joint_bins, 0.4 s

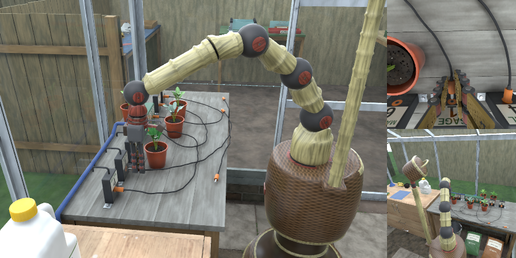R joints -26 33 12 70 -1 62 23, 679 309 49, 4 1 -100, -6 100 0, 13. Torso joints 60. Base. Camera 343 1241 691, 13 -88 -45, -99 -15 0

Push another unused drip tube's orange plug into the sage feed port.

130 134 126 120 128 132 126 0 128 128 128 128
